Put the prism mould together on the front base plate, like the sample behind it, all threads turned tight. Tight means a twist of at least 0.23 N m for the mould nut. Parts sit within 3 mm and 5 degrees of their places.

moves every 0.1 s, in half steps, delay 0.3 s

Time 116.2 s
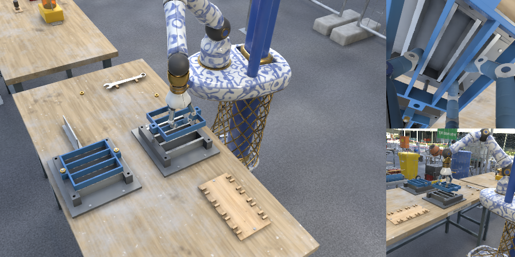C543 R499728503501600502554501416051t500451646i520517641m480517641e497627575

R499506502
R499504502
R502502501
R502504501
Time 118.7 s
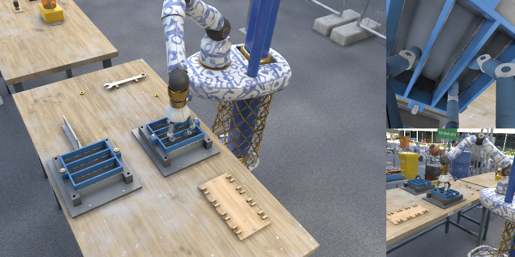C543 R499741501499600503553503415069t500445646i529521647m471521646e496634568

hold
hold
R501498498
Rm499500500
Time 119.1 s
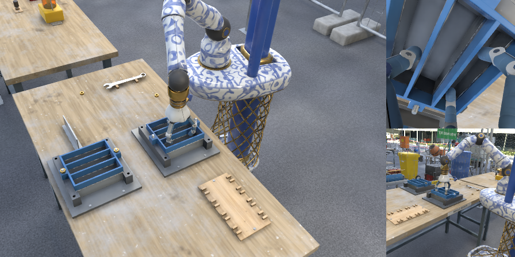C543 R499741501499600503553503415088t500447647i545526647m456526647e496634568

hold
R500500500
Rt500501499
hold
R500484500
R499458502
R482444514495500504500i495497500m505497500
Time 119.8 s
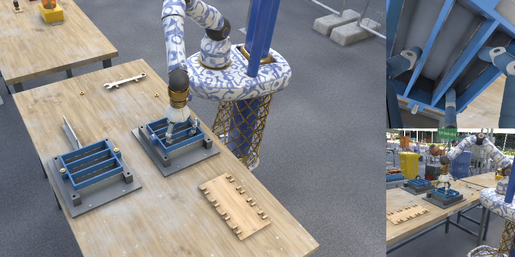C543 R499741501499600503553503415088t500447647i545526647m455526647e496634567

R453442535487502511500i490494496m509495496
R428458557481504513500i490494494m510494494
R411486570477506515500i490494490m510494490
R402506573478506517500i489494489m511494489
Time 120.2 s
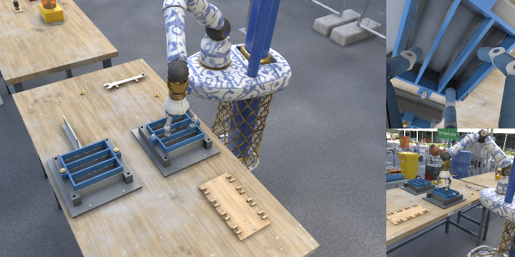C543 R496732503497600500553502415085t500448646i543525647m457525647e497629572

R403512571481506516500i490494492m510494492
R403514571485506514500i490494496m510494496
R402514573489506512500t500505501i500499500m501500500
R404516569495506511500t500518498i492495494m509495494
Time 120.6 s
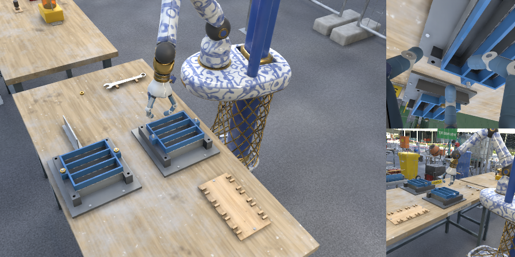C543 R476729518485598484550493413062t500448646i528516635m471516635e499618589

R404516569499506509500t500504500i497498499m503498499
R403518568500506507500
R401520570504506505500t500491501
R404520567506506502500t500492500i500500501m500500501e450532536
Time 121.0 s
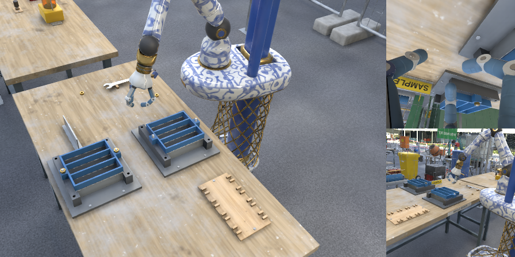C543 R454732533476595478547491412043t500459646i521512631m480512631e497617599

R401522567507508497500t500489500e443542543
R401524567507508493500t500486500
R404524567510506490500t500488503i492496496m508496496
R401526567510504485500t500507503i483491488m517491488
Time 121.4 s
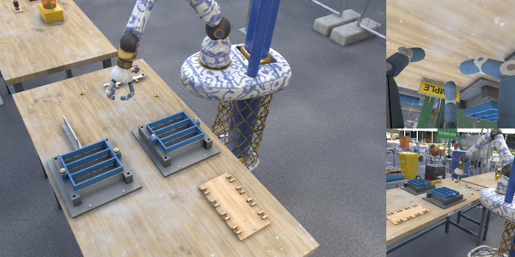C543 R432737549474595482543495410048t500449646i520511632m480511632e488622607

R402526566510506483500t500524501i478488482m522488482
R402528566511506481500t500524499i484491488m516491488
R404528562511504481500t500515498i492496496m509495495
R417524554510504483500t500506498i492499497
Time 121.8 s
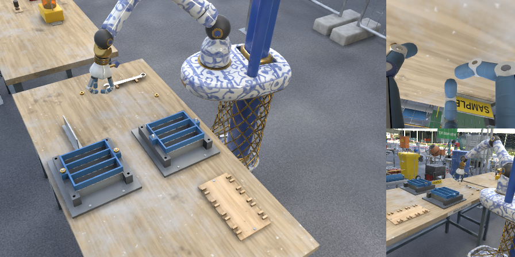C543 R411743565483598490538497408036t500443649i509505625m491506626e474636616

R441518539509504487500t500508496
R465512522506502492500t500518488i507507509m493507508
Rt500512488i512510509m488510508
R497498500t500506489i513510507m487510506
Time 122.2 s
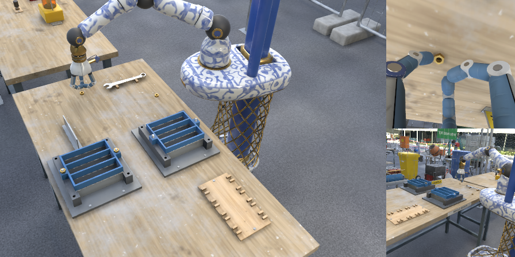C543 R392749579498600498535499406017t500464647i507500624m493500625e463657616

Rm491506503
Rm496503501
hold
R501502498502492501500
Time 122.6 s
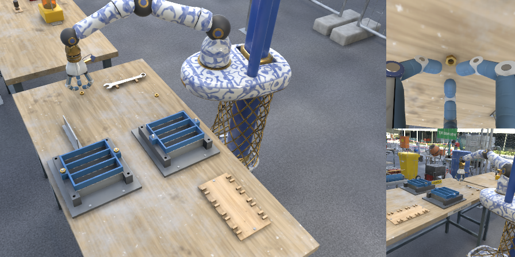C543 R389750580500600500534500406025t500478634i517509632m483509632e460664613

R503508500500478500500i500501500
R502514501500466500500
R500518503499456502500
R502524501499462502500
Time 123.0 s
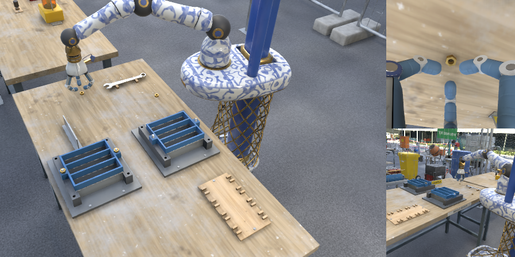C543 R390750580500600500539500408029t500477632i520511632m480511633e460664613

R502532501500480500500
R500528500t500506500i495497500m505498500
R500514500500498500500t500511500i491494500m510495500
Rt500502499i497498498m503498498
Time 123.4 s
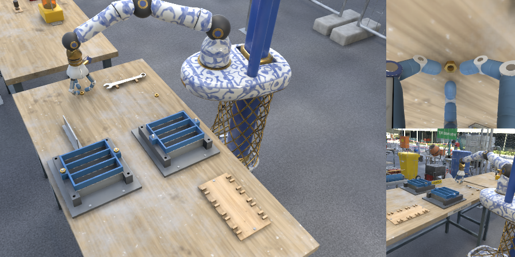C543 R390755580500600500563500422029t500477632i519511632m480511633e460666614

Rt500507496i490494493m511494493
Rt500501499i496498498m504498498
Rt500508496i488493493m512493493
Rt500514491i481490486m519489485
